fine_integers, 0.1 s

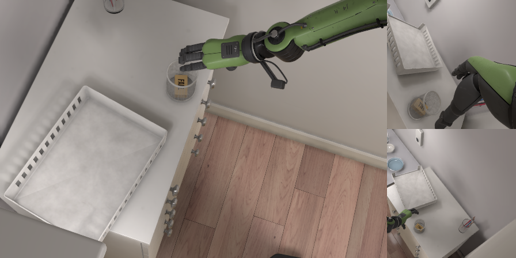R 492 -486 228, 26 -26 -93, 94 29 18, 96, tips 15 -12 123, 21 106 124, 4 106 125, -13 107 122. Camera 493 101 1285, 0 -37 -93, -98 -18 7
49217,-48623,22761,16755,22104,-708,9600,1495,-1202,12307,2112,10564,12424,394,10633,12532,-1255,10669,12162

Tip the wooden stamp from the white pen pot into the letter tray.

48057,-48856,21327,15180,21703,-1139,9600,1492,-1200,12307,2113,10562,12425,393,10631,12533,-1256,10666,12164
